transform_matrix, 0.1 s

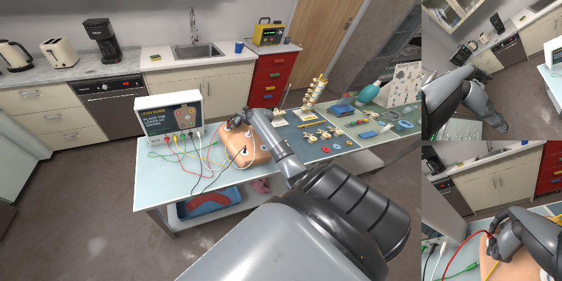R 577 -501 92, 38 65 -66, 75 -63 -19, 0, tips 15 33 108, 25 55 110, 6 45 63, -14 43 56. L 520 295 598, 0 0 -100, -100 0 0, 96, tips 17 13 122, 29 -106 123, 6 -107 125, -18 -107 121. Base. Head -36 47. Camera 113 -46 662, 55 -40 -74, -59 -81 0
right matrix: 0.541 0.753 0.375 0.577 0.426 -0.630 0.650 -0.501 0.726 -0.192 -0.661 0.092; gripper: 0.000; thumb: 0.015 0.033 0.108; index: 0.025 0.055 0.110; middle: 0.006 0.045 0.063; ring: -0.014 0.043 0.056
left matrix: 0.000 -1.000 0.000 0.520 -1.000 0.000 -0.001 0.295 0.001 0.000 -1.000 0.598; gripper: 0.096; thumb: 0.017 0.013 0.122; index: 0.029 -0.106 0.123; middle: 0.006 -0.107 0.125; ring: -0.018 -0.107 0.121
base: 0.000 0.000 0.000
head: -0.625 0.828

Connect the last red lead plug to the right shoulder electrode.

right matrix: 0.547 0.751 0.369 0.576 0.435 -0.632 0.641 -0.502 0.715 -0.190 -0.673 0.084; thumb: 0.021 0.057 0.094; index: 0.023 0.033 0.093; ring: -0.014 0.044 0.056
left matrix: 0.000 -1.000 0.000 0.521 -1.000 0.000 0.000 0.295 0.000 0.000 -1.000 0.598
